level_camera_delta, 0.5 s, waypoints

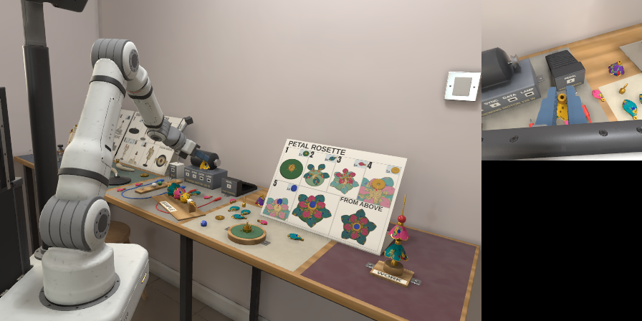R -129 307 1307, 67 54 51, 60 1 -80, 12. Base. Camera 475, 1 23 97, 100 -5 0

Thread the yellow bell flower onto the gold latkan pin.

R591474411499522500496 B500500500
